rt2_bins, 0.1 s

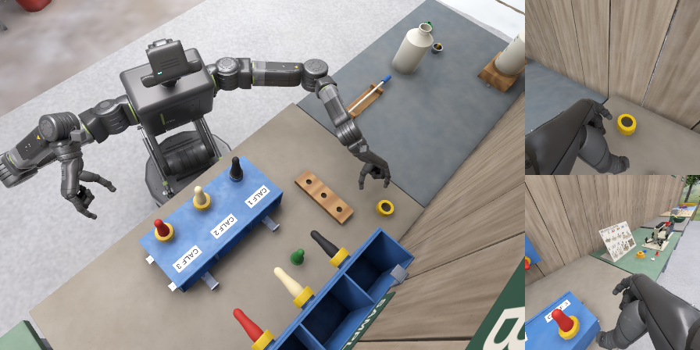R 442 -324 272, 50 40 -77, 62 -78 0, 49, tips 15 3 124, 15 90 125, 7 43 74, -10 41 66, -21 39 60. L 709 490 86, 57 -25 -78, -39 -92 0, 49, tips 15 -3 124, 15 -91 126, 6 -43 74, -10 -41 66, -22 -39 59. Base. Camera 940 -136 1150, -38 25 -89, 48 88 4

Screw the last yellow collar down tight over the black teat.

0 128 128 128 128 128 128 127 128 128 128 128 128 128 128 128 128 128 128 128 128 128 128 134 137 124 128 129 131 124 128 128 128 128 128 128 128 128 128 128 128 128 128 128 128 128 128 128
